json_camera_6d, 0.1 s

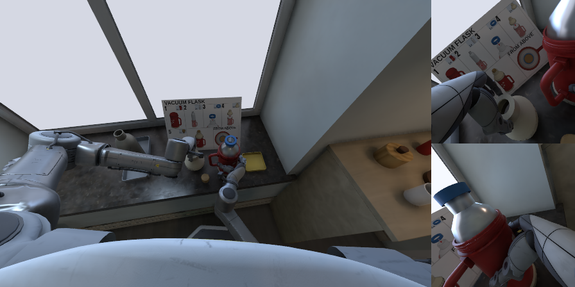R 69 81 771, -35 -41 84, 92 -31 23, 94, tips 9 -6 133, 26 106 136, 7 104 136, -10 103 132. L -117 53 786, 1 58 81, -7 81 -58, 34, tips 13 -15 134, 16 -84 135, 7 -47 70, -11 -44 62. Base. Head 3 54. Camera 771, 0 -58 -81
{"right": {"position": [0.069, 0.081, 0.771], "rotation": [-0.163, -0.856, -0.490, 0.924, -0.307, 0.229], "gripper": 0.094, "thumb": [0.009, -0.006, 0.133], "index": [0.026, 0.106, 0.136], "middle": [0.007, 0.104, 0.136], "ring": [-0.010, 0.103, 0.132]}, "left": {"position": [-0.117, 0.053, 0.786], "rotation": [0.997, 0.058, -0.048, -0.075, 0.810, -0.582], "gripper": 0.034, "thumb": [0.013, -0.015, 0.134], "index": [0.016, -0.084, 0.135], "middle": [0.007, -0.047, 0.070], "ring": [-0.011, -0.044, 0.062]}, "base": [0.000, 0.000, 0.000], "head": [0.054, 0.943]}

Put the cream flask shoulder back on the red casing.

{"right": {"position": [0.069, 0.080, 0.770], "rotation": [-0.165, -0.855, -0.491, 0.923, -0.309, 0.228], "gripper": 0.080, "thumb": [-0.007, 0.034, 0.132], "index": [0.026, 0.094, 0.138], "middle": [0.006, 0.087, 0.135], "ring": [-0.009, 0.099, 0.133]}, "left": {"position": [-0.116, 0.031, 0.756], "rotation": [0.997, 0.063, -0.048, -0.079, 0.808, -0.583], "gripper": 0.020, "thumb": [0.015, -0.042, 0.129], "index": [0.019, -0.058, 0.129], "middle": [0.007, -0.048, 0.068], "ring": [-0.011, -0.045, 0.061]}, "base": [0.000, 0.000, 0.000], "head": [0.053, 0.943]}
